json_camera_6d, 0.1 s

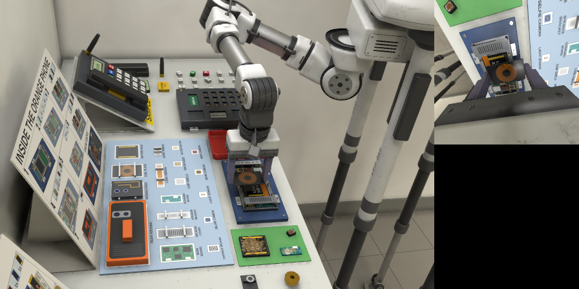R 72 75 1124, -7 81 59, -99 4 -17, 71. Base. Camera 777, 7 -81 -58
{"arm": {"position": [0.072, 0.075, 1.124], "rotation": [0.156, 0.590, -0.792, -0.985, 0.038, -0.166], "gripper": 0.071}, "base": [0.000, 0.000, 0.000]}

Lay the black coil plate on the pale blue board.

{"arm": {"position": [0.025, 0.068, 1.131], "rotation": [0.155, 0.590, -0.792, -0.986, 0.037, -0.165], "gripper": 0.063}, "base": [0.000, 0.000, 0.000]}
